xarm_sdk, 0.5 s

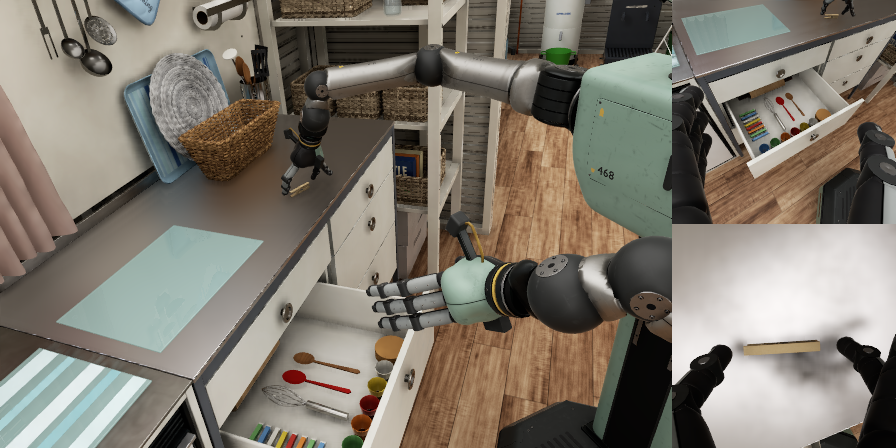R 493 -750 420, 16 -37 -92, -92 -40 0, 92, tips 0 -56 145, 23 97 134, 0 54 147, -23 97 134. L 570 50 637, 17 -86 -48, -98 -19 0, 126, tips 0 76 145, 23 -74 147, 0 -74 147, -23 -74 147. Camera 868 540 1095, -29 -80 -52, -92 39 -9
right.set_servo_cartesian([493.2, -750.3, 419.5, -179.9, -23.8, -66.6])
right.set_gripper_position(620)
right.move_thumb(0.0, -55.6, 144.5)
right.move_index(23.0, 97.5, 133.6)
right.move_middle(0.0, 54.0, 146.8)
right.move_ring(-23.0, 97.5, 133.6)
left.set_servo_cartesian([570.1, 50.1, 637.1, -179.9, -61.3, -78.9])
left.set_gripper_position(850)
left.move_thumb(0.0, 75.8, 144.9)
left.move_index(23.0, -74.1, 146.5)
left.move_middle(0.0, -74.1, 146.5)
left.move_ring(-23.0, -74.1, 146.5)

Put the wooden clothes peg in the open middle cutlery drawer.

right.set_servo_cartesian([493.1, -750.7, 408.1, -179.5, -23.6, -66.8])
right.set_gripper_position(621)
right.move_thumb(0.0, -56.0, 144.7)
right.move_index(23.0, 102.1, 129.1)
right.move_middle(0.0, 53.7, 146.0)
right.move_ring(-23.0, 102.2, 129.1)
left.set_servo_cartesian([569.5, 49.6, 637.2, -179.8, -61.4, -79.0])
